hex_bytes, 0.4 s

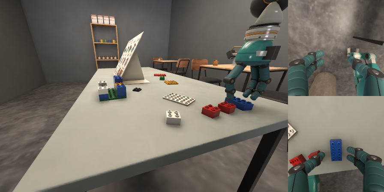R 298 111 314, 0 100 -1, 98 1 18, 55, tips 0 -37 145, 12 35 146, -12 35 147. L -457 -45 -34, 0 100 0, 91 0 42, 60, tips 0 39 145, 12 -38 147, -12 -38 147. Base. Camera 151, 0 35 94, 100 0 0

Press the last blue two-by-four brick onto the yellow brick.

8088028F28027FB7E5AA48008328018007FC8018007FC801800800800800800800855800800800800800800800800800800800800
